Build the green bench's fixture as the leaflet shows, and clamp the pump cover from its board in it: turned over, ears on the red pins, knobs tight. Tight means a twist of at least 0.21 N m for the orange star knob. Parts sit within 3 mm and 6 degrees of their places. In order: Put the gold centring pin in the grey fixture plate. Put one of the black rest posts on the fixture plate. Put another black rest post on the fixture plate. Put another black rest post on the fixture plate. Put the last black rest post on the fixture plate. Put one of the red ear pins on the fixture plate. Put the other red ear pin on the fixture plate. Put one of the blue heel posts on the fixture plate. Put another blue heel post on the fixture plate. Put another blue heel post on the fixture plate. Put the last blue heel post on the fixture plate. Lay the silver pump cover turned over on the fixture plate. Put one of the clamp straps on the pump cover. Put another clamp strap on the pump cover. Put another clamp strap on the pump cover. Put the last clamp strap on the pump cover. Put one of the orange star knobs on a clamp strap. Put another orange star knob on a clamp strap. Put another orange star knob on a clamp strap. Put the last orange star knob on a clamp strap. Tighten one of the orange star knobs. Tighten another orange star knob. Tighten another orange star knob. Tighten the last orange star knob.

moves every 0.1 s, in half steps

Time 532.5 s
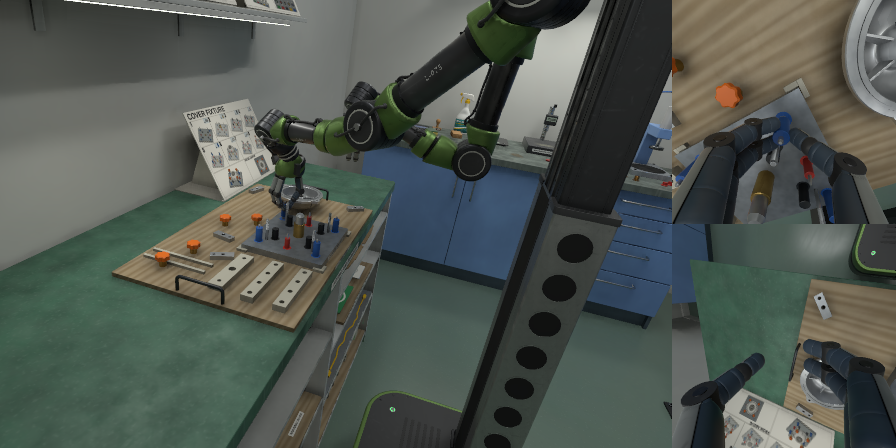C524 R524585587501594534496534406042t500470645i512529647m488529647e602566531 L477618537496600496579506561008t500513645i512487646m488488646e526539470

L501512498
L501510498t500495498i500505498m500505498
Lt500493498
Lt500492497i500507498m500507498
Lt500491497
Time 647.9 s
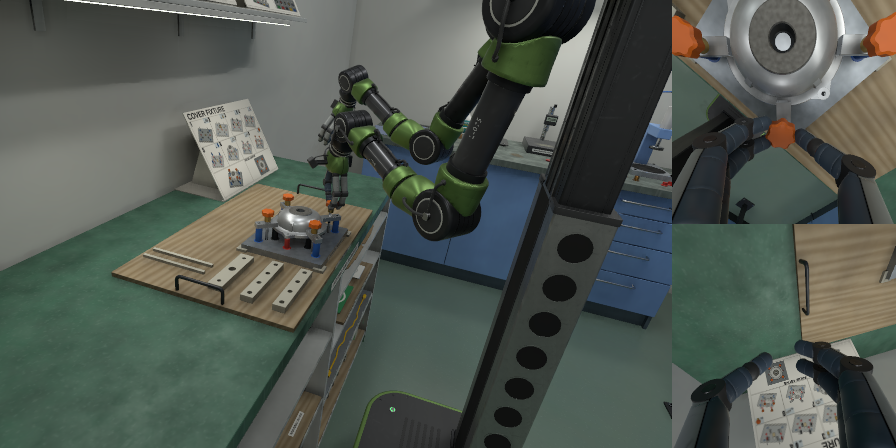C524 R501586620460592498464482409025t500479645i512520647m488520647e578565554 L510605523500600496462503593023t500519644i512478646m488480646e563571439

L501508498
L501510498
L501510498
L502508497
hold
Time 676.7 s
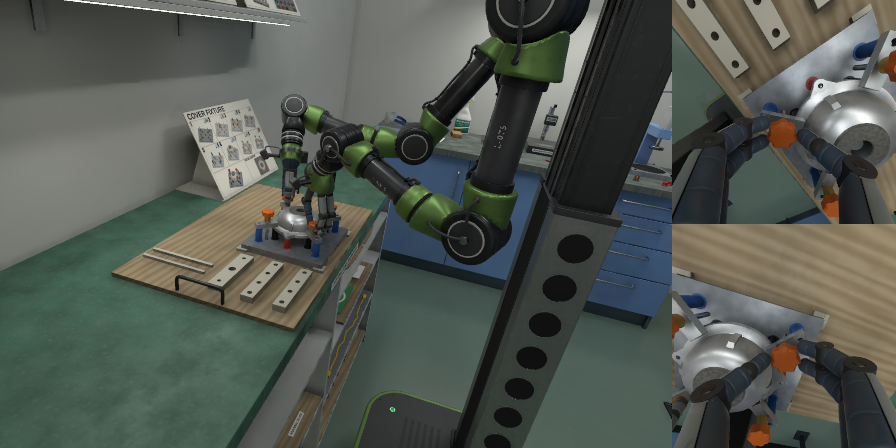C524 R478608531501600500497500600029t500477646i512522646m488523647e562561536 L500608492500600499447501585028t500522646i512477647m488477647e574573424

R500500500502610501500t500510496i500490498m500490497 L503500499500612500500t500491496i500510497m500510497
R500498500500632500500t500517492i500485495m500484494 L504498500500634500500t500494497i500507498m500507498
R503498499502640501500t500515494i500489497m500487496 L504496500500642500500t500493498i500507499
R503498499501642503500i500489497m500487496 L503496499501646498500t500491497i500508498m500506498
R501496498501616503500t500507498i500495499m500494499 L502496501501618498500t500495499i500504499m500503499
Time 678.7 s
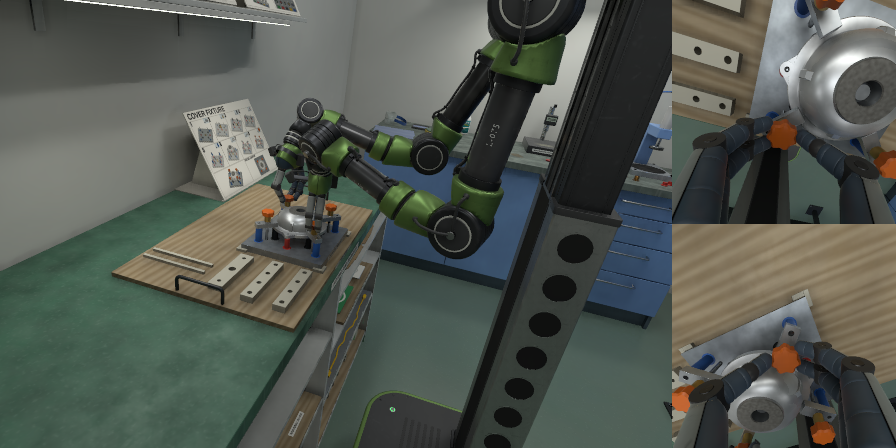C524 R478609532501600500567499574024t500479644i512520646m488520646e573566534 L500609491499600499522501598023t500521644i512480646m488480646e568573428

R500496500501616503500t500510497i500492498m500492498 L503496499501620498500t500490497i500508498m500508498
Rt500501500i500500499m500501500 Lt500501500i500501500m500500499
R503496499501500503500t500499500i500501500m500501500 L502498501500500500500i500499500m500499500
R504498497500438500500t500499500 L500498500500436500500t500501500
R504498497500392500500 L500498500500390500500
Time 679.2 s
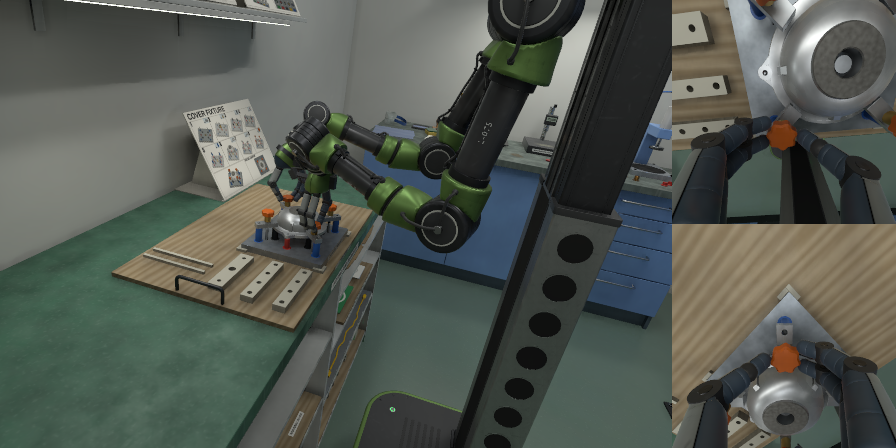C524 R478608531501600500580499560028t500477644i512522646m488522646e578568533 L500609492500600499541501591028t500523644i512478646m488477646e563572431

R504498497500368500500 L501500498502364501500
R503498499499358502500 L500500500501356503500
R503498499497356501500i500499499 L500500500501354503500
R503498499497382501500t500502500i500498500m500498500 L499498502503382504500t500498500i500502500m500502500
Rt500511497i500491498m500491498 L499496502503430504500t500489497i500509498m500509498
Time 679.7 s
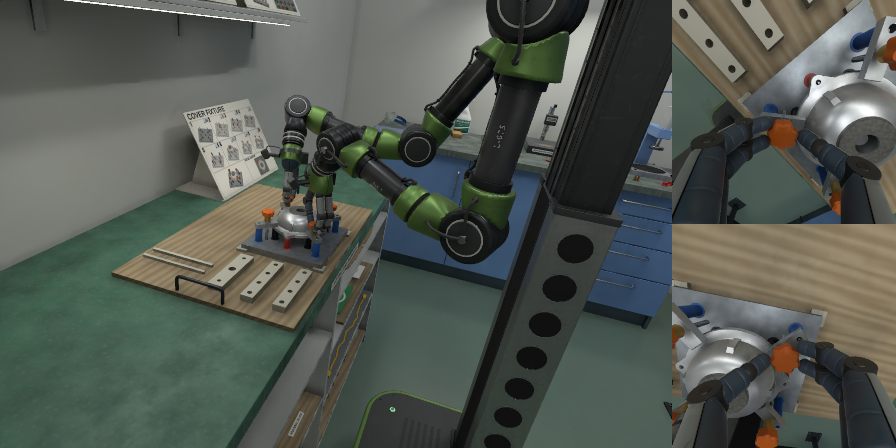C524 R478608531499600500495500600028t500477644i512522646m488522646e564562536 L500609491501600499446501584027t500523644i512478646m488478646e574573424

R501498498499498497500t500519493i500485496m500484495 L502496501503498504500t500481493i500515495m500515495
R501498498499564497500t500514495i500488496m500488496 L504498500499562502500t500481492i500517494m500517494
R502498501501608498500t500513496i500489497m500487496 L504498500500610500500t500481493i500518494m500518494
R502498501500632500500t500512496m500488496 L504498500500634500500t500482493i500517495m500516495
R502498501500640500500t500513496m500487496 L504498500501644498500i500516495
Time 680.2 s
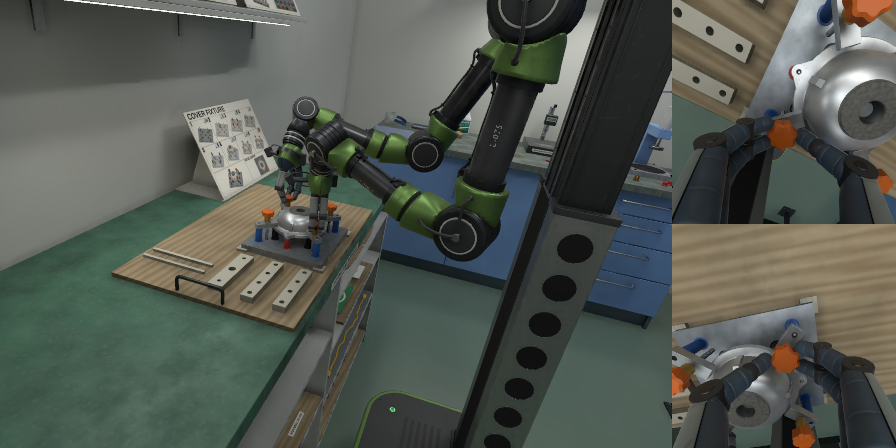C524 R478609531501600500549499587024t500479644i512520646m488520646e570565535 L500609492500600499500501600023t500520644i512480646m488480646e571573426

R502498501499644502500t500515495i500488497m500487496 L504498500500646500500t500483494i500515495m500515495
R500498500501618503500t500508497i500494498m500493498 L503496499501620498500t500491497i500508498m500508498
Rt500500499i500501500m500501500 Lt500501500i500501500m500501500
R501498498501502503500t500498500i500502500m500502500 L502498501501500498500t500502500i500499500m500499500
R504498497500438500500 L500498500500436500500i500499500m500499500
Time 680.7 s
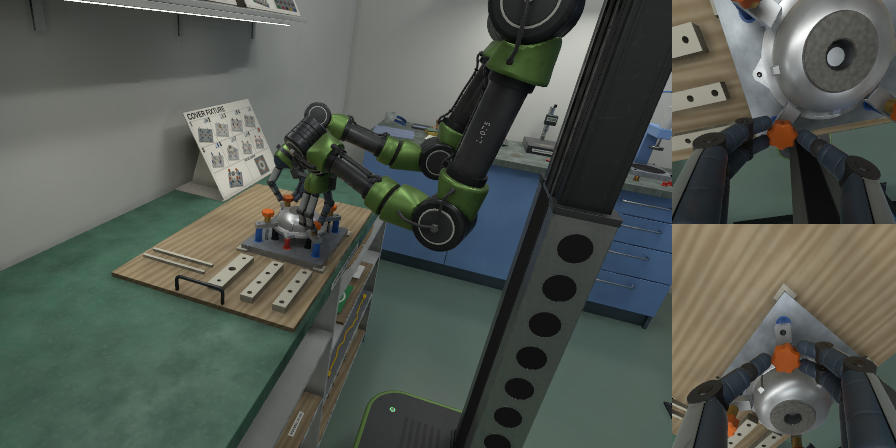C524 R478608532500600500588500548028t500478644i512522646m488523646e578568532 L500609492500600499553501585027t500523644i512478647m488478647e561572432

R504498497500392500500 L500498500500390500500
R504498497500368500500 L501500498502366501500m500501499
R503498499499360502500 L500500500501356503500i500500499
R503498499497356501500 L500500500501352503500
R503498499497384501500i500498500m500498500 L500498500503380504500t500498500i500503499m500503500
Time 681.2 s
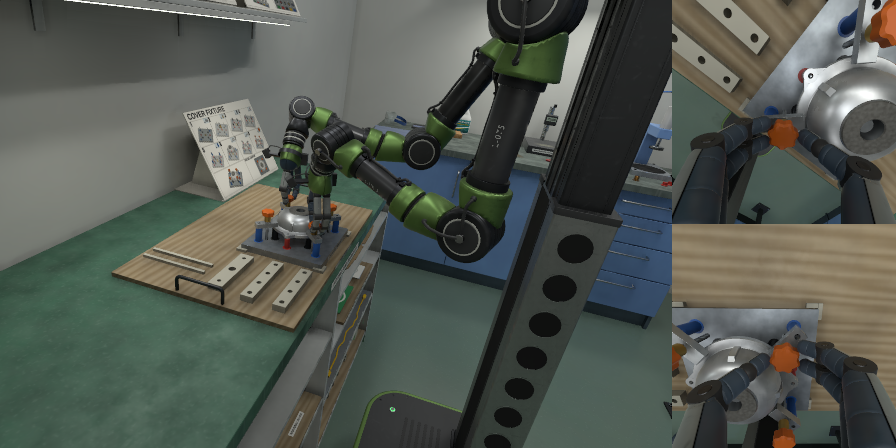C524 R479609531500600501520499598029t500477644i512523646m488523646e567564536 L500609491501600498469502595028t500523644i512478646m488478646e572573425

Rt500510498i500491498m500491498 L499496502t500490498i500510498m500509498
R501498498498500499500t500518494i500485495m500485495 L500496500503498504500t500481493i500517495m500516495
R500498500501562498500t500520492i500483494m500483494 L502498501499562502500t500480492i500518494m500517494
R500498500501608498500t500519492i500482494m500482494 L504498500499610502500i500519494m500518494
R500498500500632500500t500518493i500484494m500483494 L504498500500636500500t500482493i500517495m500516495
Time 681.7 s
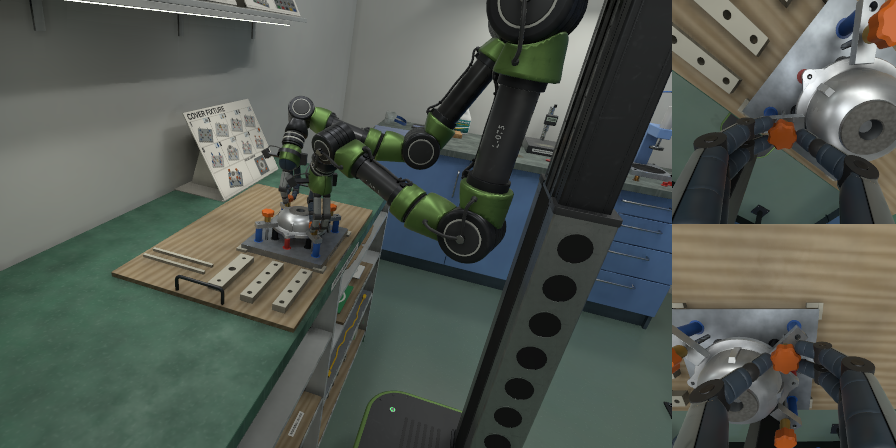C524 R478609531501600500531499595024t500480644i512520646m488520646e567564536 L500609491499600499479501598023t500521644i512480646m488480646e573573425

R502498501499640502500t500517494i500485495m500484495 L504498500501644498500t500483494i500516495m500515495
R502498501501642503500t500516494m500485495 L504498500501646498500t500484494i500515495m500514495
R500496500501616503500t500508497i500492498m500492498 L503496499501618498500t500492498i500508498m500507498
Rt500501500i500500501m500499500 L502496501503570499500t500500499i500501500m500501500
R501498498499502502500t500499500i500501500m500501500 L500498500501502498500t500501500i500499500m500499500
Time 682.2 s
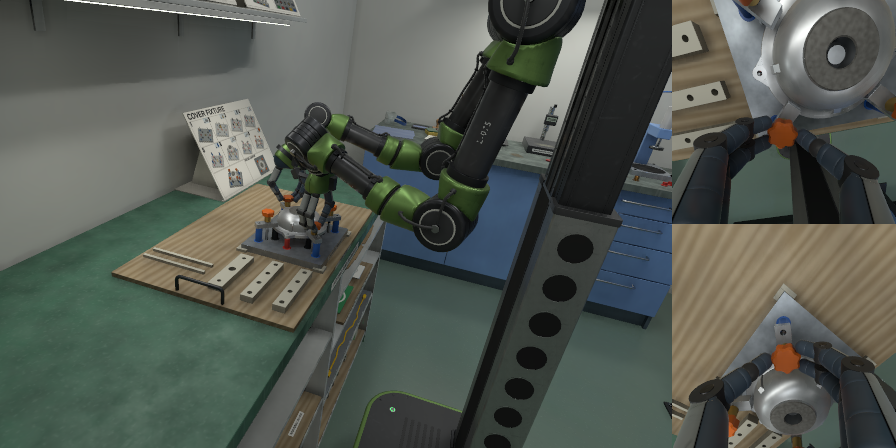C524 R478608532500600500590500544025t500479644i512521646m488522647e578568532 L500609491500600500557501582025t500521644i512479647m488480646e562572432

R504498497500438500500t500499500i500501500 L499498502500438500500t500502500m500498500
R503500499500410500500m500500499 L496498503500408500500i500500499
R503498499499416502500i500500499 L499500502502414501500
R503498499499436502500i500499499 L500498500502432501500
R503498499500448500500 L503498499501444503500
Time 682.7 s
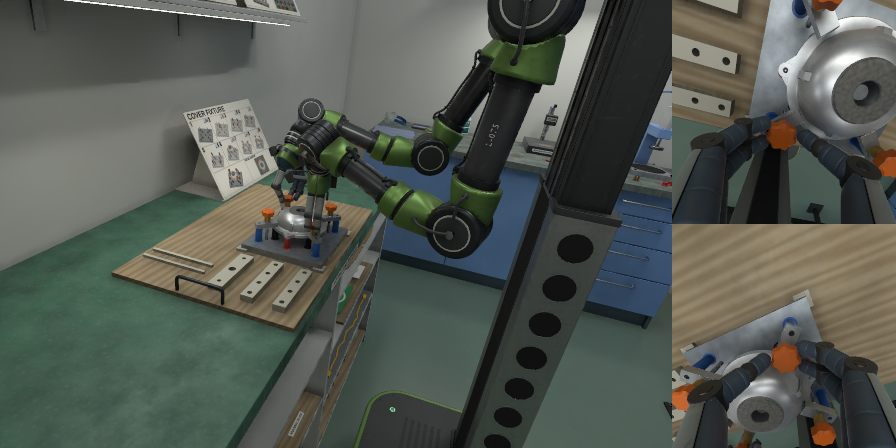C524 R478609531500600500559500581029t500477644i512523646m488523646e573567534 L500609492500600500512500599029t500523644i512478646m488477647e568573428

R503498499500452500500 L503498499499450502500m500502499
R503498499498452499500 L502498501501452503500
R503498499498436499500 L500500500500434500500t500499500i500501500
R503498499500406500500t500501499 L501500498500402500500
R503498499500402500500 L502498501502400501500
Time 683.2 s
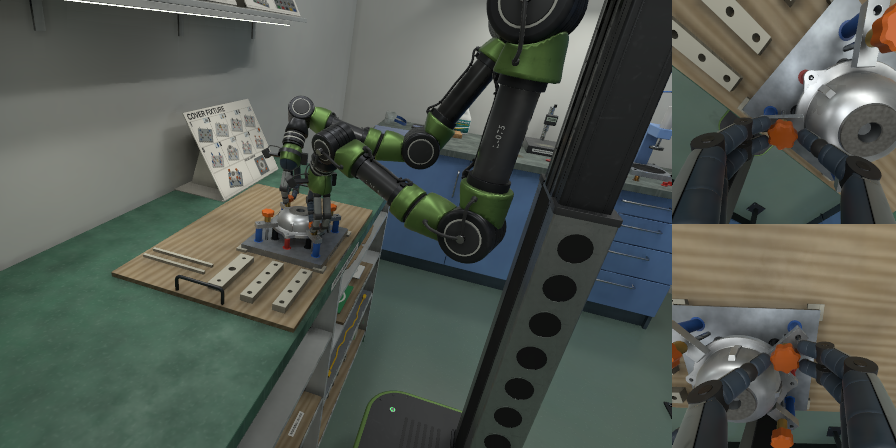C524 R478609531500600500509500600029t500477644i512523646m488523646e566563536 L500609491501600499457501590028t500523644i512478646m488478646e573573425

R503498499500432500500 L502498501503432504500t500499500
Lt500498500
Lt500499500
Lm500502500
Rm500499500
Rt500504500i500495499m500495499 Lt500496499i500504499m500504499
R503498499500502500500t500512497i500489497m500489497 L503500499498502499500t500490497i500509498m500508498
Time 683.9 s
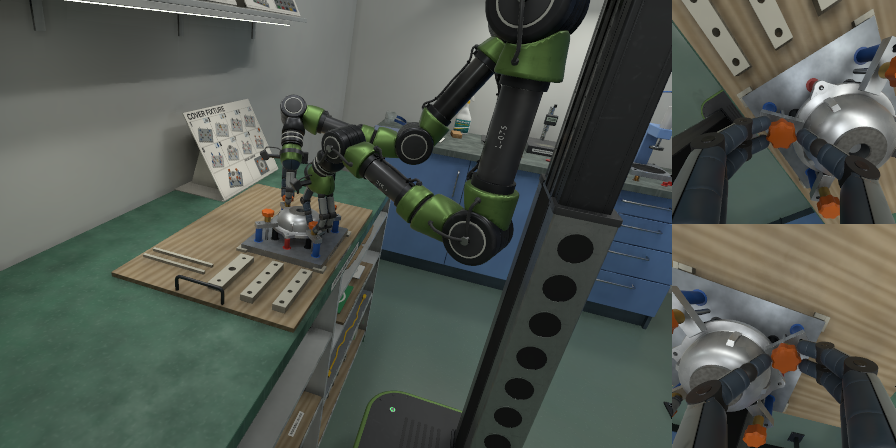C524 R479608531500600500488500599028t500478644i512522646m488522646e562561536 L500609492499600500440499580028t500522644i512478646m488477646e575573423

Rt500519493i500483495m500483495 Lt500486495i500513496m500512496
R503498499500502500500 L502498501500502500500m500511497
R503498499500512500500t500519492i500483494m500483494 L502498501500512500500t500487496m500511497
R501498498500530500500 L503498499500530500500i500512496
R500498500500548500500 L503498499500548500500
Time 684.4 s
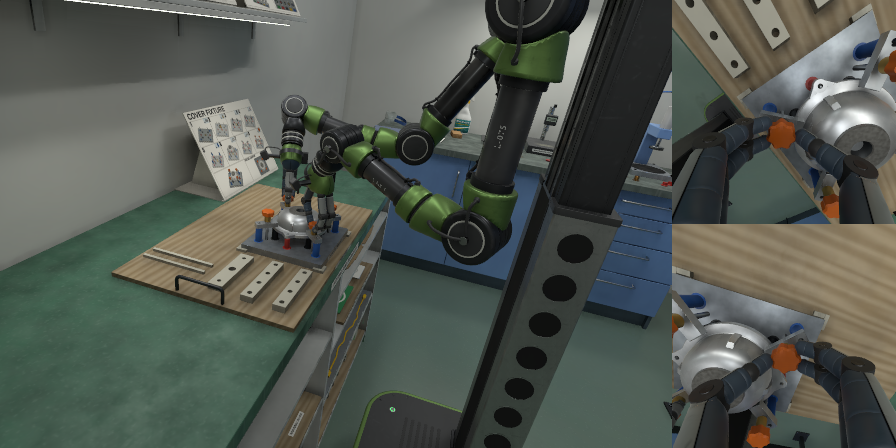C524 R479609531500600500495500600024t500480643i512520646m488521646e563562536 L500609492500600499446500584024t500520644i512479646m488479646e574573424

R500498500500558500500 L503498499500558500500t500485494i500514495m500512496
R500498500500562500500 L502498501500562500500t500482493i500516495m500514496
R500498500500564500500 L502498501500562500500t500480492i500518494m500515495
R500498500499556502500 L502498501500556500500
R502498501499544502500 L503498499500544500500
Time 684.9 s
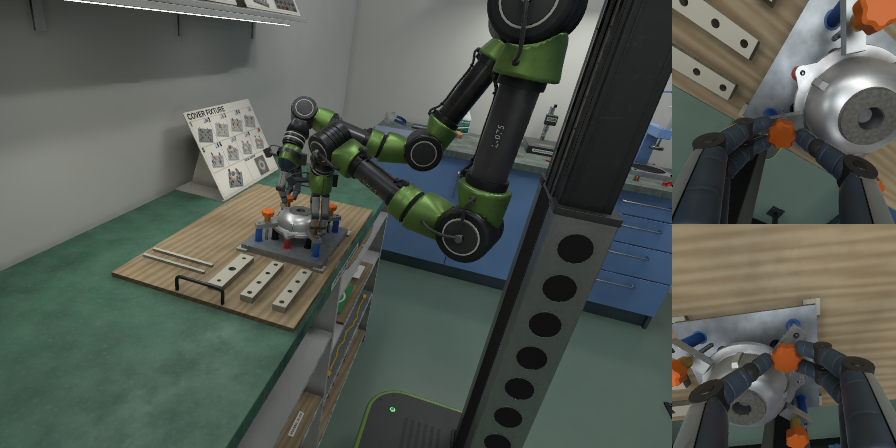C524 R478609531501600500537500593024t500480643i512520646m488521646e569565535 L500609492500600499485501599023t500520644i512479646m488480646e571573426

R502498501499532502500 L500498500500532500500
R503498499500498500500 L503498499500498500500
hold
hold
hold
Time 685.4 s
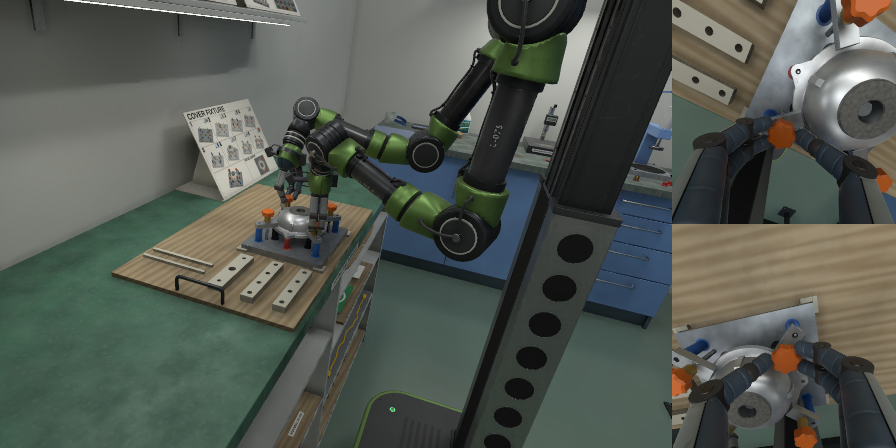C524 R478609531500600500541500591024t500480643i512519646m488521646e570565535 L500609492500600499490501599023t500520644i512479646m488480646e571573426

R503498499
Lt500484494i500515495m500513496
R503498499500518500500 Lt500493497i500506498m500506498
R503498499502538501500 Lt500501500i500499500m500499500
R503498499502556501500 Lt500502500i500498500m500498500
R504498500501562503500i500486495 Lt500502500i500497500m500497500
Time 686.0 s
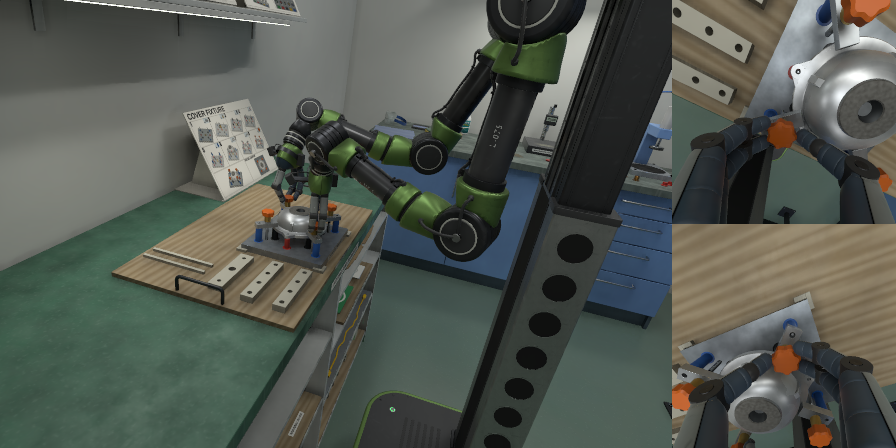C524 R478609532500600500559500580023t500480643i512518645m488521646e572566534 L500609492500600499490501599028t500522644i512477646m488477646e571573426

R505498498499554502500
R503498499500500500500 Lt500501500i500499500
hold
Lt500502501
Lt500502501i500499500m500499500
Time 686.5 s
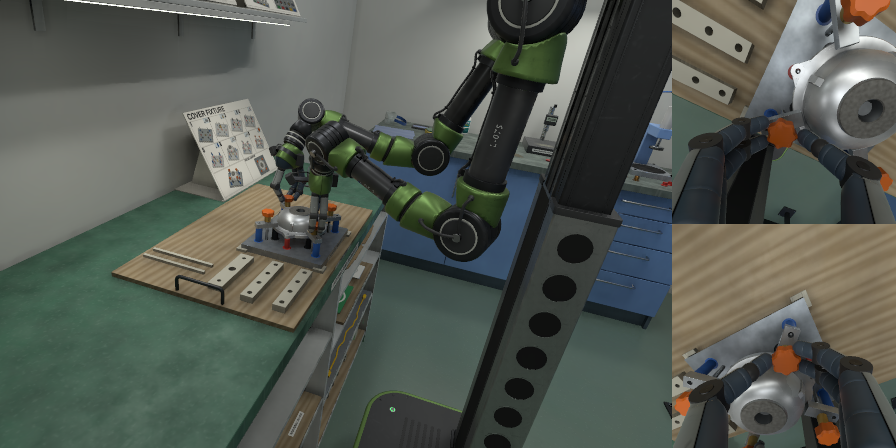C524 R478609532500600500563500578023t500480643i512518645m488521646e573567534 L500609492500600499490501600030t500523644i512476646m488476646e571573426

Lt500503501
Rt500518493i500488496
Rt500509497i500494498m500492498 L503488499
Rt500499500i500501500m500500501 L503472499
Rt500498500i500502500m500502500 L484458505500492500500
Rt500498500i500502500m500502500 L456452512500480500500
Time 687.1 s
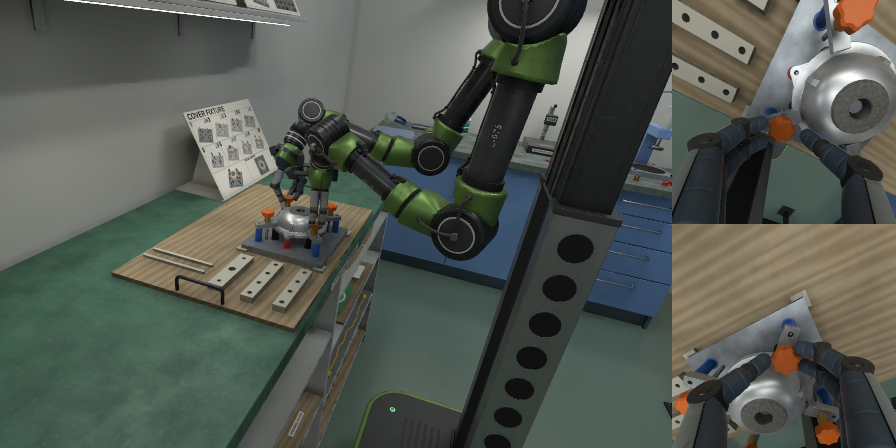C524 R478608532500600500563500578027t500477644i512520646m488523646e573567534 L499604492500600499488501599034t500526645i512475646m488475646e570573427

R503488499 L423460523500466500500
R503472499 L396474531500456500500
R520458493500492500500 L385488534500452500500
R548452483500478500500t500501500i500501500 L387496533502452501500
R582462472500460500500t500499501i500503500m500501500 L406498530502460501500
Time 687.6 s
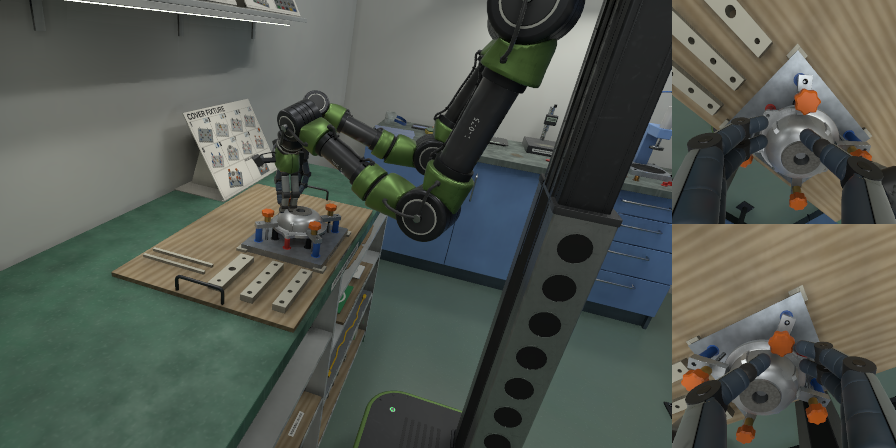C524 R482602530500600500557500582029t500477644i512521646m488524646e575567534 L476600499501600499457501590034t500526645i512475646m488475646e554570437

R609476465500448500500t500498501i500504500 L431498521502468501500
R621488460500442500500t500497501 L458498513501480503500
R620496462498444499500i500502501m500501500 L481500505
R601498467498452499500t500498501
R578502475499462497500
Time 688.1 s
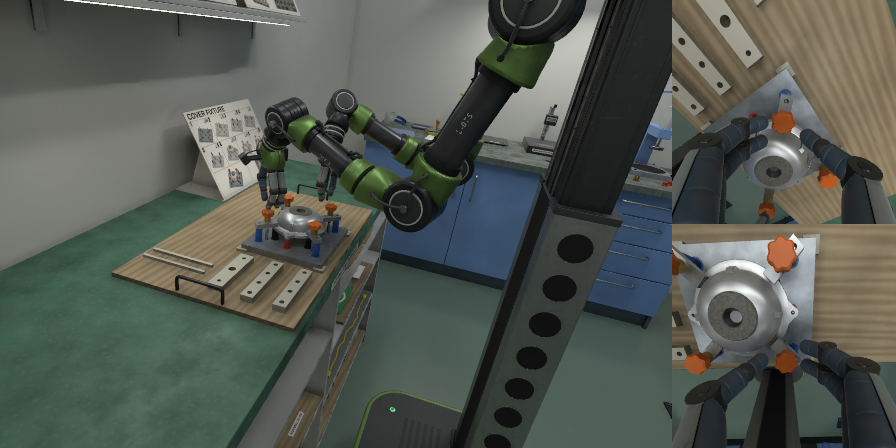C524 R505600523499600500522500598034t500474645i512525647m488525646e590571531 L469600501500600500447500585034t500526645i512475646m488475646e548568441

R548502483499476497500
hold
R509500496500496500500
hold
hold
